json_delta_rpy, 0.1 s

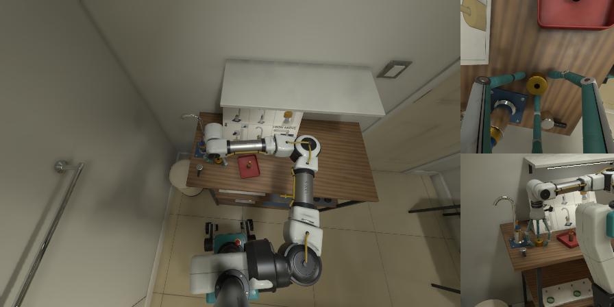R 537 36 16, 0 0 -100, -92 40 0, 61, tips 0 -37 200, 31 18 199, -32 18 199. Camera 158 -8 945, 41 -3 -91, -7 -100 0

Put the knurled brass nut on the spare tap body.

{"arm": {"grip": 0.34, "thumb": {"thumb_x": 0.0, "thumb_y": 1.5, "thumb_z": 0.0}, "index": {"index_x": -1.1, "index_y": -0.6, "index_z": 0.0}, "middle": {"middle_x": 1.1, "middle_y": -0.6, "middle_z": 0.0}}}
